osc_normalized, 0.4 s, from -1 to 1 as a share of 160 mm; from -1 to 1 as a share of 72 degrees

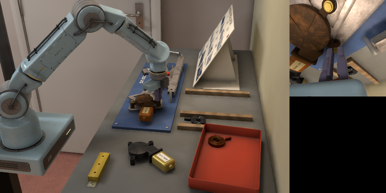R 540 285 52, 1 0 -100, 50 86 0, 8. Base. Camera 768 -1007 727, -19 87 -46, 98 20 -4

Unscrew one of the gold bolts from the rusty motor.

[-0.010, 0.003, -0.001, -0.001, 0.001, 0.452, 0.99, 0.000, 0.000, 0.000]
